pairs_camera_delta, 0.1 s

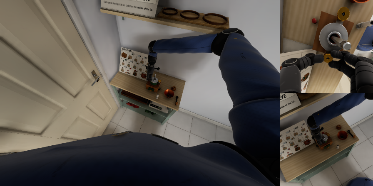R 106 -169 1026, -1 52 85, -19 84 -51, 14, tips 0 -18 157, 15 21 158, -15 17 158. Base. Camera 929, 0 -52 -86

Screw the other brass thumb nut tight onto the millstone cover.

position x=+2 y=+0 z=+0 rotation rx=+0.0 ry=+13.8 rz=+23.0 grip=-14 thumb thumb_x=+0 thumb_y=+10 thumb_z=-5 index index_x=+0 index_y=-8 index_z=-3 middle middle_x=+0 middle_y=-7 middle_z=-2 | base forward=+0 left=+0 turn_left=+0.0
